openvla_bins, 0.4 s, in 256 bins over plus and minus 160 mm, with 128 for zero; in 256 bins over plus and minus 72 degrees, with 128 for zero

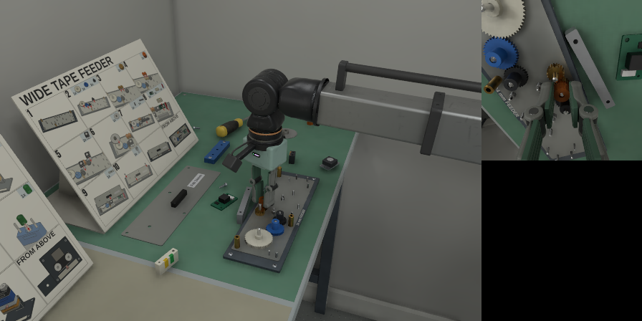R 47 74 916, 0 86 50, -76 -33 56, 16. Base. Camera 561, 0 -87 -50

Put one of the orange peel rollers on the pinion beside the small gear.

128 128 128 128 128 128 83 128 128 128
